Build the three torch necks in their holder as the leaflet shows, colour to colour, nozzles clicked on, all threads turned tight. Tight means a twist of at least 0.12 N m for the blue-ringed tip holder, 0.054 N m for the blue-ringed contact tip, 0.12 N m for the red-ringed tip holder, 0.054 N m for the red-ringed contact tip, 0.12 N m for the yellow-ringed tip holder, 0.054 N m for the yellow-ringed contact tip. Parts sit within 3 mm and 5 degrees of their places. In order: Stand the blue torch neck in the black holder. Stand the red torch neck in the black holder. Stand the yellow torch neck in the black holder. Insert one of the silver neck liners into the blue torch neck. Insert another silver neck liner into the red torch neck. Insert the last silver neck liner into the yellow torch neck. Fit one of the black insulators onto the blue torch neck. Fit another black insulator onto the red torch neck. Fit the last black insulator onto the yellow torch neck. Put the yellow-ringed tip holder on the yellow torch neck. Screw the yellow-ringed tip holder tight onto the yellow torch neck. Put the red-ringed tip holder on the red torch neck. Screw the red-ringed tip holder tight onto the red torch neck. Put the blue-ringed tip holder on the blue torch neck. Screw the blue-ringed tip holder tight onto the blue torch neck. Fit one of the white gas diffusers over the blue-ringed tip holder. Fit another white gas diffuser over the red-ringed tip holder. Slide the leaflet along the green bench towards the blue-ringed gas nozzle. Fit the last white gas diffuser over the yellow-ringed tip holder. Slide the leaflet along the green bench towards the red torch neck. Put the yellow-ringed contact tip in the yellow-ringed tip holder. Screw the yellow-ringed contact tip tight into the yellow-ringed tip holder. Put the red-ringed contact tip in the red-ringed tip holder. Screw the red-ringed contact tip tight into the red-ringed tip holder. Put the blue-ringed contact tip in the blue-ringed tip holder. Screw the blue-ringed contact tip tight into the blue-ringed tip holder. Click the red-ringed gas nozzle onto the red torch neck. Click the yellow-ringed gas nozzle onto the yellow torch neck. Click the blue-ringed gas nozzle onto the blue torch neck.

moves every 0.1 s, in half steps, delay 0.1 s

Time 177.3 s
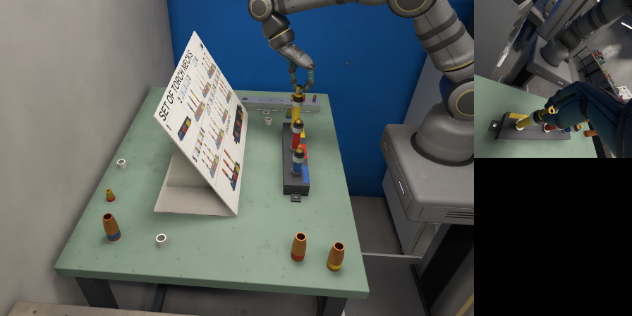C540 R537610460500600500581500442007t512531605i520550606m505551605e584546443

R501500503500614500500m500494498
R501500503500632500500
R499498502499638502500
R500498500499640502500
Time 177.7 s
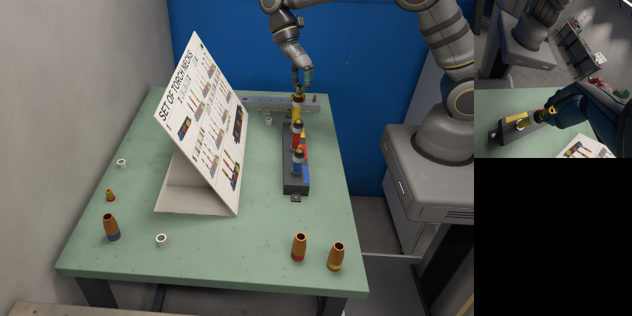C540 R537610460500600501525501403007t511531604i521549606m505551605e591542444

R500498500499642502500
R502500501497642501500
R500500500497640501500
R500500500499640502500
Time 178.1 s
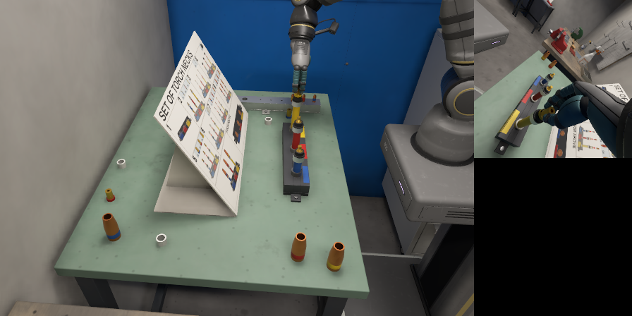C540 R537610460500600500456500410007t511531604i521549606m505550606e605534440

R500500500500640500500
R502500501500640500500
R500500500500630500500t504511496i498494498m500494497
R500500500500616500500
